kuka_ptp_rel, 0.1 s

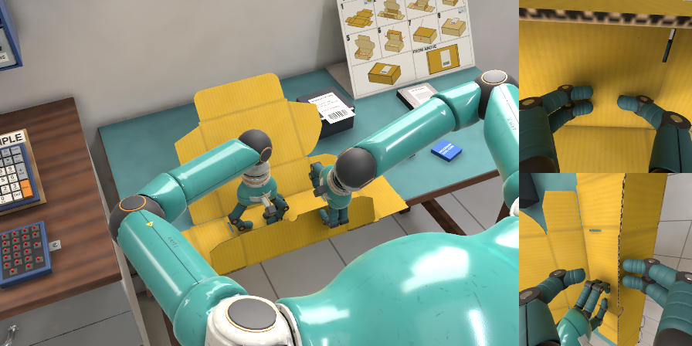R joints 106 53 -84 128 53 -85 -77, 479 -73 77, 52 0 -85, -85 -1 -52, 45, tips 0 -34 129, 12 29 129, -12 29 129. L joints 97 40 -74 86 81 -84 -23, 530 56 2, 1 0 -100, 0 100 0, 29, tips 0 23 129, 12 -23 130, -12 -23 130. Torso joints 405. Base. Camera -260 326 952, 69 -24 -69, -37 -93 -4

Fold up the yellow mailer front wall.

R: PTP_REL {A1 0.40, A2 0.44, A3 0.53, A4 2.83, A5 0.74, A6 -1.67, A7 1.78}
R: GRIP(45.4)
L: GRIP(39.1)
